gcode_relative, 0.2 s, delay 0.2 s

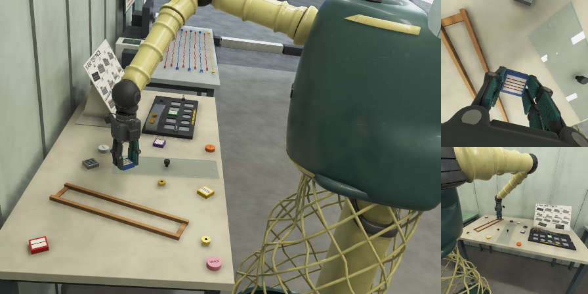R 682 77 112, -2 2 -100, -58 -81 0, 43. Base. Camera 232 1157 835, 12 -87 -48, -97 -20 13

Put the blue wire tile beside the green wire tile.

G91 G1 X2.9 Y-47.0 Z0.2 A-0.2 B0.6 C-3.1 S31.2
